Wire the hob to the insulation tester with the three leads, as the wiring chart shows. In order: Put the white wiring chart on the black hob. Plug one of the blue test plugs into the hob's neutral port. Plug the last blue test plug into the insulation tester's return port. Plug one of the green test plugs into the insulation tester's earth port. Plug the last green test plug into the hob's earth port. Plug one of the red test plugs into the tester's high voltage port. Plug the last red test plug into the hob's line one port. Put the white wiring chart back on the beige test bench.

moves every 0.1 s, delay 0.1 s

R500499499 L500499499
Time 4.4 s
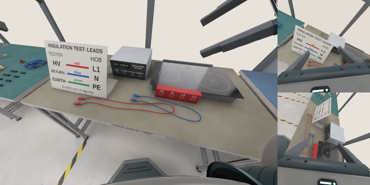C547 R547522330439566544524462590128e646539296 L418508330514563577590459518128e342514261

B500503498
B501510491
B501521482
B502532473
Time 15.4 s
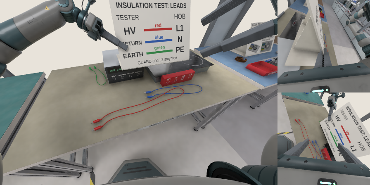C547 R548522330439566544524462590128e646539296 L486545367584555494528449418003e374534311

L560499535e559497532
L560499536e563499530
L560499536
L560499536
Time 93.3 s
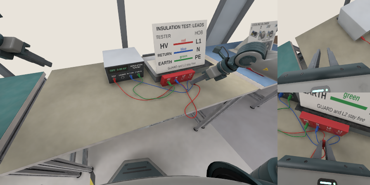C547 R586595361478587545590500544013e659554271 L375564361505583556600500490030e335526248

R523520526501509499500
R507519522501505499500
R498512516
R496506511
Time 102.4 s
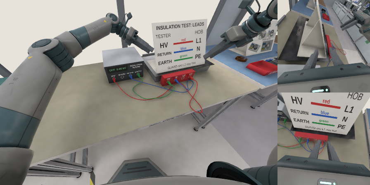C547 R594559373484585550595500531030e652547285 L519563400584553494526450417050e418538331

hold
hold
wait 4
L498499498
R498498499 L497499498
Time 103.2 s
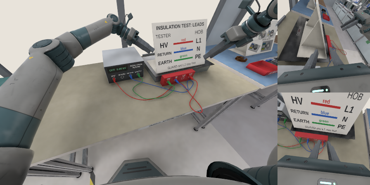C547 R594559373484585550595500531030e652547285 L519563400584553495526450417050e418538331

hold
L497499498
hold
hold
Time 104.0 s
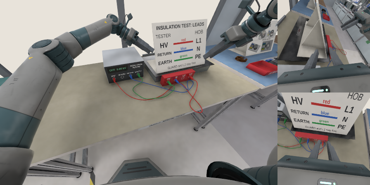C547 R594559373484585550595500531030e652547286 L520564400584553495526450417037e418538331

L533520495500499500495
L531519495
L526516495
L518511497500499500500
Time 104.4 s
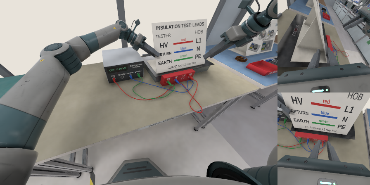C547 R594559373484585549595500531030e652547286 L531570398584554495527450418032e424542332

L512507498
L506503499
L502500498500500499503
L500499498
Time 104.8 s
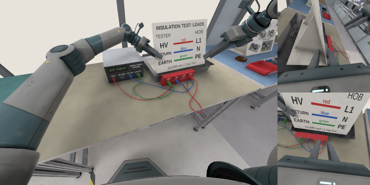C547 R594559373484585550595500531030e652547286 L535573398584554495528450418033e427543332

L499499498500500500465
hold
hold
hold
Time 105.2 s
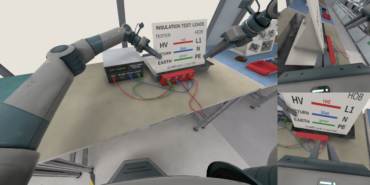C547 R594559373484585550595500531030e652547286 L535573398585553495527450418003e427544333

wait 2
L499487499
L499474499
L499456499500499500500
L499445497
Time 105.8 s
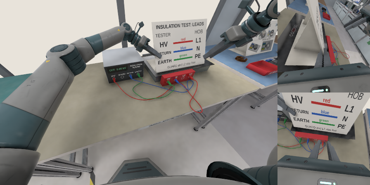C547 R594559373484585549595500531030e652547285 L535571398584554495528449418003e428542332

L494439495
R498498498 L486441490e492470495
L472452482e470474493
L458466473
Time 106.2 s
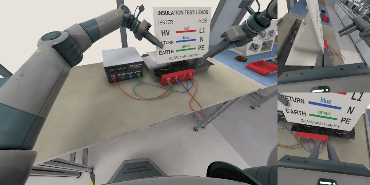C547 R594559373484585550595500531030e652547286 L534553397584555495529450418003e429531331

L447481466
L441490462501501497500
L440496460
L440498460
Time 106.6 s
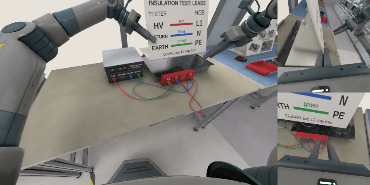C547 R594559373484585550595500531030e652547286 L519545388584554496529450418003e408526326

L440498460
L440498460
L439498460e441505466
L439499460
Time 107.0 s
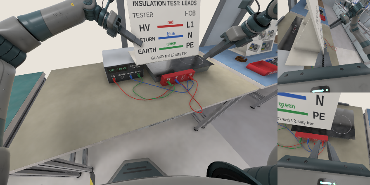C547 R594559373484585549595500531030e652547285 L499544375584554496528450418003e385527317

L439499460
L439498460
L440498461
L439498461
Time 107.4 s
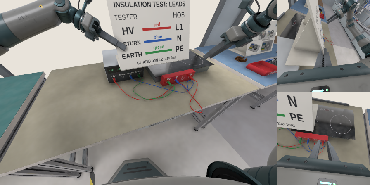C547 R594559373484585549595500531030e652547285 L479544362584554496528450418003e367529304

L440499461
L439498460e460510451
L439499460
L439499461
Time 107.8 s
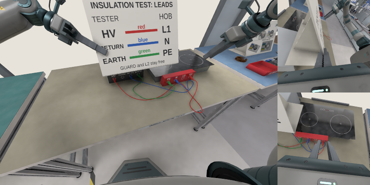C547 R594559373484585549595500531030e652547285 L459544350584554495528450418003e352533289

L440499460
L440499461
L440498461
L440498461
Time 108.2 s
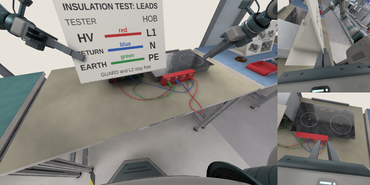C547 R594559373484585550595500531030e652547286 L439544337584554495528450418003e341536271

L440499461501501499500e482510451
L440499461e484509449
L440499461
L440498461
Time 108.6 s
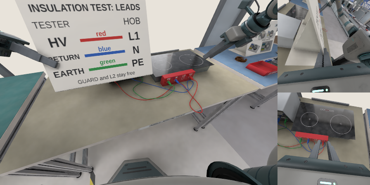C547 R594559373484585550595500531030e653547286 L419544325584554494527450418003e334540255

L441499461
L441501461
L443507462
L447515465
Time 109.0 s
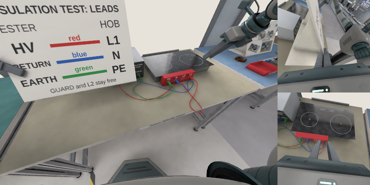C547 R594559374484585550595500531030e653547286 L399545312584554495527450418003e331543239

L456528471
L466539477
L478548485
L487551491
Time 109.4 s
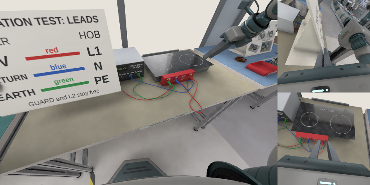C547 R594559374484585550595500531030e653547286 L384553302584554495527450418003e330547227

L494552496
L498551497
L500551498
L501549499
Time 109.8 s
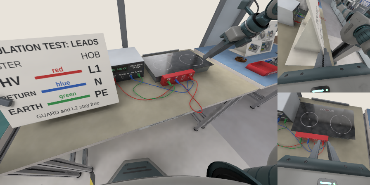C547 R594559374484585549595500531030e653547286 L380570300584554494527450418003e330550220

L501541499
L500533499
L500521499
L500513499
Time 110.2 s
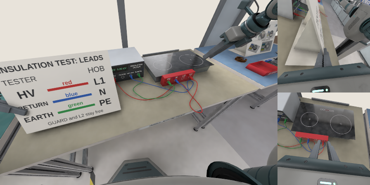C547 R594559374484585549595500531030e653547286 L380585300584554494527450418003e330550219

L501506499
hold
L501500499500500499500
hold
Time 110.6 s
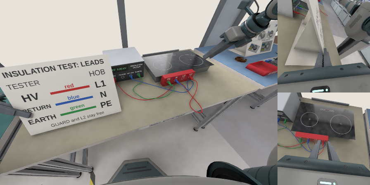C547 R594559374484585550595500531030e653547286 L380589300584553495527450418003e330551219

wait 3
L501498499
L502498499
hold
L502498499
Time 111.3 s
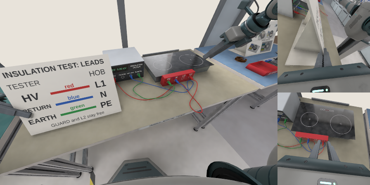C547 R594559374484585550595500531030e653547286 L380589300585553495527450418003e330551219

hold
hold
L501499500500500500527
hold
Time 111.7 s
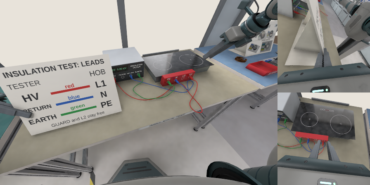C547 R594559374484585550595500531030e652547286 L381589300585553495527450418006e330551219

hold
hold
L496497499500500500504
L487490499
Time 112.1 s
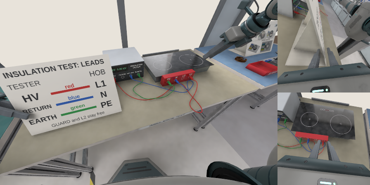C547 R594559374484585550595500531030e652547286 L381589300585553495527450418034e330551219

L475483500500500500506
L465477501
L460473502500501500507
L457469502
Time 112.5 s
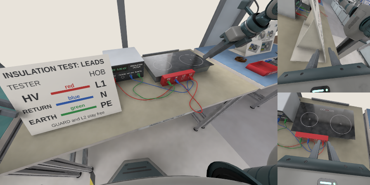C547 R594559374484585550595500531030e652547286 L372584301585553495527450418047e330550220

L456466502500501500508
L457462501
L464466501500500500504
L476475500
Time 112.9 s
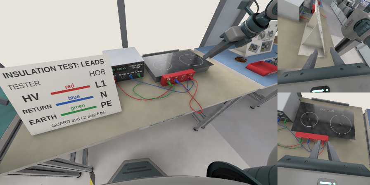C547 R594559374484585550595500531030e653547286 L357573302585553495526450418059e330550226

L488486500
L494492500
L496494500
L497494500
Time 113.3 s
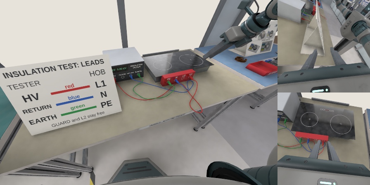C547 R594559374484585550595500531030e653547286 L352568302585553495526450418059e330549229

L498495501500501500500
L497495500
Re500498499 L496494499500500500504e501489503
L494493498
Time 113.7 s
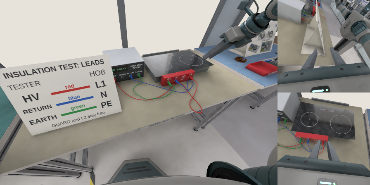C547 R594560374484585550595500531030e653548286 L351567303585553494526450417059e330549231

L494494498500500501497
L495494499500500501500
hold
Re498503501 Le501496503
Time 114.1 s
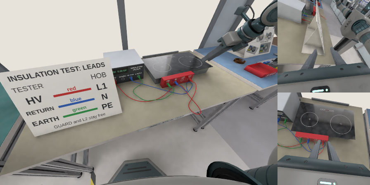C547 R594564374484585550595500531030e653549285 L349569302584553495527450418060e330547231

Re498503502 Le501497503
Re498504503 Le502497503
Le502495502
Le503486499
